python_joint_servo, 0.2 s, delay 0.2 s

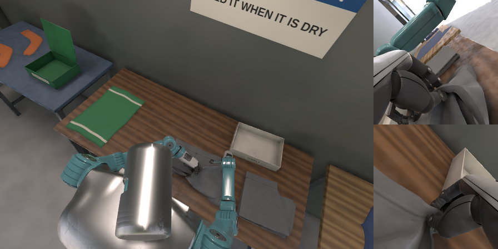R joints 32 13 -28 71 10 -55 23, 578 -188 28, 2 0 -100, 100 4 2, 0, tips 18 47 120, 22 58 125, 5 53 123. L joints 28 12 -42 91 70 -61 -53, 390 -67 117, 1 -38 -93, -3 93 -38, 0, tips 18 -45 122, 22 -58 126, 4 -57 126. Torso joints 408. Base. Camera -54 -141 1166, 54 20 -81, 47 -88 10
right.servo_j([0.556, 0.235, -0.494, 1.238, 0.175, -0.966, 0.405])
right.gripper.move(0.000)
right.move_thumb(0.018, 0.047, 0.120)
right.move_index(0.022, 0.058, 0.125)
right.move_middle(0.005, 0.053, 0.123)
left.servo_j([0.492, 0.203, -0.733, 1.594, 1.215, -1.069, -0.918])
left.gripper.move(0.000)
left.move_thumb(0.018, -0.045, 0.122)
left.move_index(0.022, -0.058, 0.126)
left.move_middle(0.004, -0.057, 0.126)
torso.move(0.408)
base.move(0.000, 0.000, 0.000)

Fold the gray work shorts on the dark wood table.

right.servo_j([0.523, 0.317, -0.462, 1.330, 0.228, -0.974, 0.372])
right.move_thumb(0.021, 0.073, 0.105)
right.move_index(0.019, 0.033, 0.113)
right.move_middle(0.005, 0.046, 0.119)
left.servo_j([0.534, 0.181, -0.790, 1.575, 1.202, -1.031, -0.870])
left.move_thumb(0.020, -0.075, 0.105)
left.move_index(0.019, -0.032, 0.113)
left.move_middle(0.005, -0.043, 0.119)
